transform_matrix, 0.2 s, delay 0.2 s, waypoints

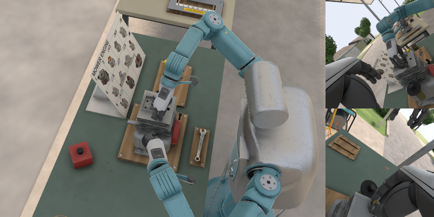R 480 -26 1016, 0 -1 -100, 37 93 -1, 6, tips 15 36 124, 21 56 126, 4 57 125. L 479 211 1128, 13 -32 -94, -35 87 -34, 82, tips 15 2 125, 21 -96 126, 4 -96 125. Base. Camera 459 779 2169, 1 -59 -81, -99 -14 9
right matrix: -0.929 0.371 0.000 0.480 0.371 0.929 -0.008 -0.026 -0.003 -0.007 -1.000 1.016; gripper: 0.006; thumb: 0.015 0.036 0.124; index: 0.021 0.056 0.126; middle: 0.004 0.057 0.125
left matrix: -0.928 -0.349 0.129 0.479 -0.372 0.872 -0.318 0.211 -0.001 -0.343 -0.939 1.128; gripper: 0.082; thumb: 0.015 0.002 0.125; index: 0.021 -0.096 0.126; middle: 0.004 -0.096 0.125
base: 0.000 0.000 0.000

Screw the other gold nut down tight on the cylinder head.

right matrix: -0.382 0.924 0.001 0.481 0.924 0.382 -0.006 -0.024 -0.006 -0.002 -1.000 1.016; gripper: 0.000; thumb: 0.016 0.045 0.121; index: 0.020 0.051 0.123; middle: 0.004 0.054 0.124
left matrix: -0.929 -0.348 0.124 0.479 -0.369 0.873 -0.318 0.210 0.002 -0.341 -0.940 1.127
